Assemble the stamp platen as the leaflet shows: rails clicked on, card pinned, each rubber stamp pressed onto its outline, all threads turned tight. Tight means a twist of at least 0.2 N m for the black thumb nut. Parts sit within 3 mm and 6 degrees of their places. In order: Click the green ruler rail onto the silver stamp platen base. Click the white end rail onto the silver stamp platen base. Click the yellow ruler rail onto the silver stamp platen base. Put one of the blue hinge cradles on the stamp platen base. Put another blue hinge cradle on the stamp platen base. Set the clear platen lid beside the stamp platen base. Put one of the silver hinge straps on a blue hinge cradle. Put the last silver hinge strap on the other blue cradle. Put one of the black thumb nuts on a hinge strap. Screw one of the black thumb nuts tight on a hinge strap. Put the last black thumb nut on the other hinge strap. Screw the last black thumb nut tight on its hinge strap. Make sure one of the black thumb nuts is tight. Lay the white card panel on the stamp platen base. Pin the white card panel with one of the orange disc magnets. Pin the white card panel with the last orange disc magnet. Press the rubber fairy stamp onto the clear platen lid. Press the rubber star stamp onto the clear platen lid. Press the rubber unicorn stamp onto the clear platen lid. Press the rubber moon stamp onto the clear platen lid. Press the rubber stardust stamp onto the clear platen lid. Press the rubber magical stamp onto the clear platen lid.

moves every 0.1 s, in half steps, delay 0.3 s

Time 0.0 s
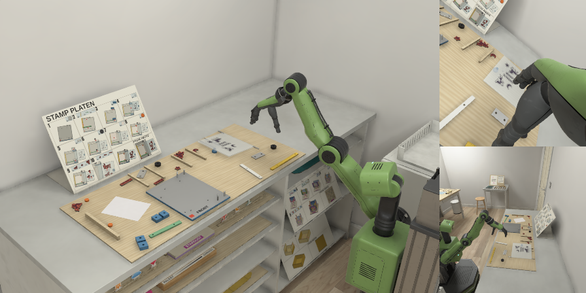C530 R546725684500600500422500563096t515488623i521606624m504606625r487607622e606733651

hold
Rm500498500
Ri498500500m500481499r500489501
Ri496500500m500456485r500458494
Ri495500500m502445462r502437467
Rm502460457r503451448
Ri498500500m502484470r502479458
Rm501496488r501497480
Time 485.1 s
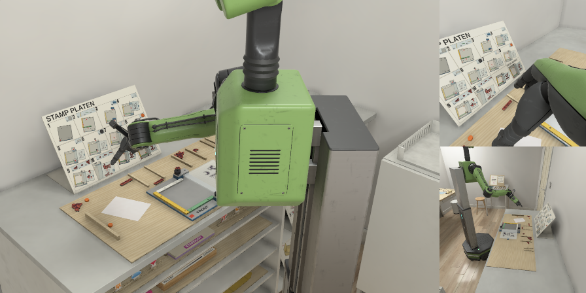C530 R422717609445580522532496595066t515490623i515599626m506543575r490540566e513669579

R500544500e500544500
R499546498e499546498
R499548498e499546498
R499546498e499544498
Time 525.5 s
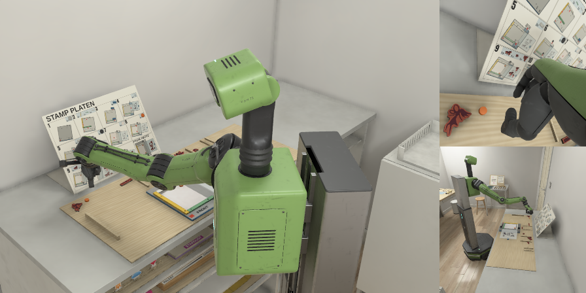C530 R390754622507600504475498597011t518528606i518566608m506544574r490540566e461706565

hold
hold
hold
hold
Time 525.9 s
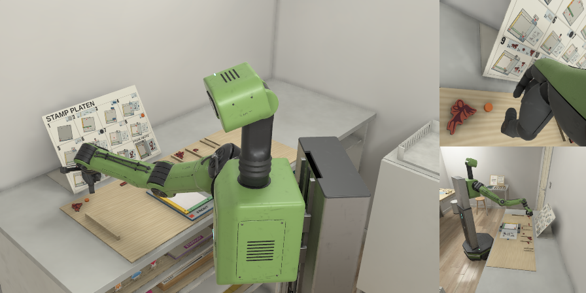C530 R390757622507600504475498597011t518528606i518566608m506544574r490540566e461710565

R491518496499498502500
R483532492495496505500
R479538491495496505500
R479536491496494507500
R488528495
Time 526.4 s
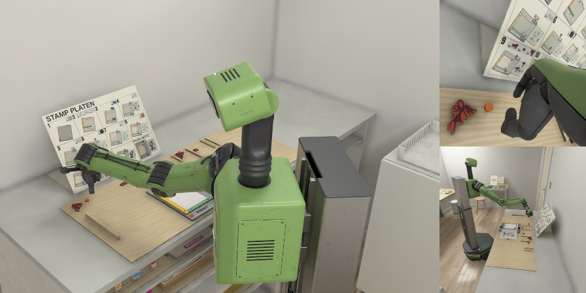C530 R389760621506600503474499597011t518528606i518566608m506544574r490540566e460710563

R496518499
R500512500499500502500
R500512500
R500512500
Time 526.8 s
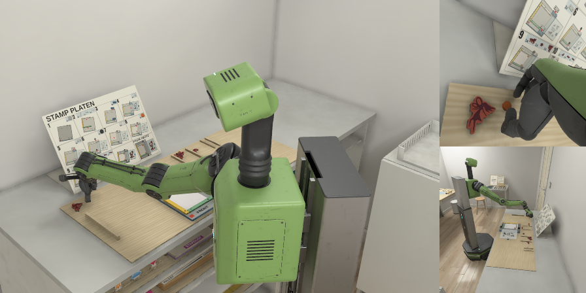C530 R386767620502600500471500596011t518528606i518566608m506544574r490540566e457710561

R500508500501500502500
R500504500
hold
hold
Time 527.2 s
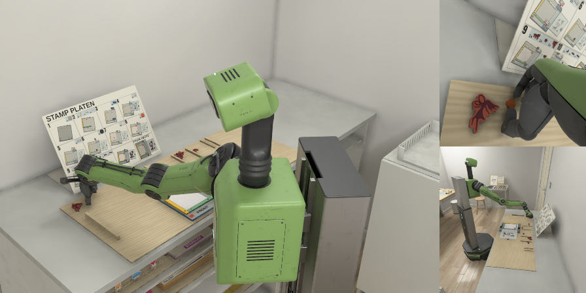C530 R386769620501600500471501596011t518528606i518566608m506544574r490540566e457710561

Rt500505500i501495500
hold
Ri500495500
Ri500495500
Ri500495500
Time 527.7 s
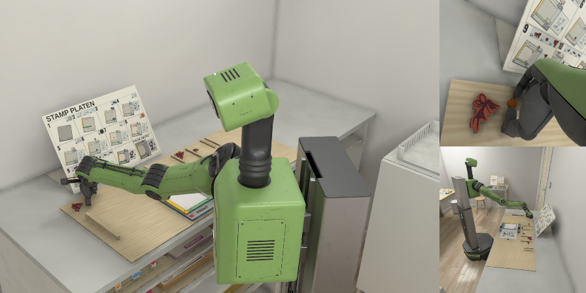C530 R386770620501600500471500596008t518531606i518563608m506544574r490540566e457710561

Rt500498500i500499499
Rt500501499i501498498m500500498r500500499
Rt500502498m500500497r500500497
Rt500504498i500496499m500500497
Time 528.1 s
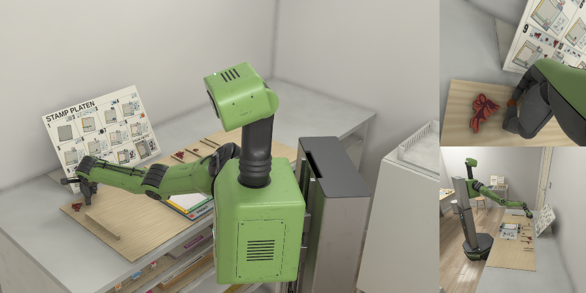C530 R386770620501600500471500596004t518532606i518559609m506544574r490540566e457710561

Ri500496499m500500497r500500497
Rt500504499m500500497r500500497
Ri501495498m500500497
Rm500500497r500500497
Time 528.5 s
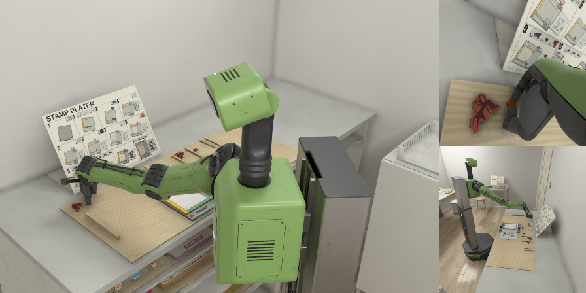C530 R386770620501600500471500596003t518533606i518559608m507544571r490540563e457710561

hold
Rm500500497r500501497
hold
hold
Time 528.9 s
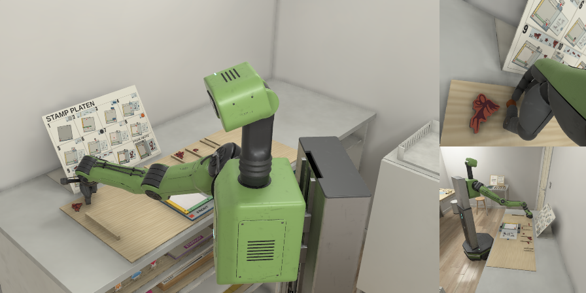C530 R386770620501600500471500596003t518533606i518559608m507544567r490540559e457710561

R500498500m500501498r500501499
R500488500e500488500
R500474500e500474500
R500460500e500462500
